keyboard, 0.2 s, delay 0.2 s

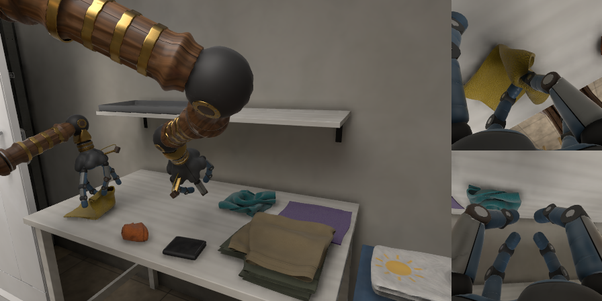R -111 384 1014, 21 74 64, -51 -47 71, 40, tips 0 -30 179, 30 0 179, 0 30 179, -30 0 179. L -509 452 1138, 24 97 -5, 95 -25 -19, 5, tips 0 1 177, 116 0 177, 0 -23 176, -115 0 177. Base. Camera 545, -1 25 97, 100 3 0

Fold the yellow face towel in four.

L> a11 w2 k1 q1 l4 x4
